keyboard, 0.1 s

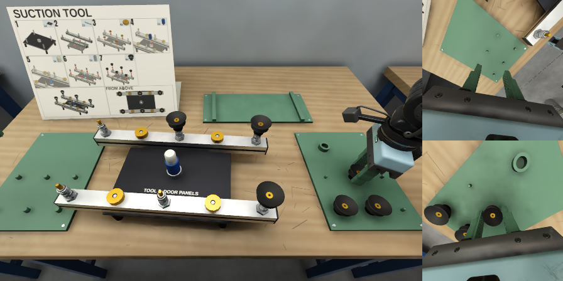R 344 398 239, 0 100 0, 44 0 90, 37. L -389 264 217, 0 100 0, 37 0 -93, 46. Base. Head 0 50. Camera 1281, 0 76 65, 100 0 0

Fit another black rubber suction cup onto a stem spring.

R> r12 x1
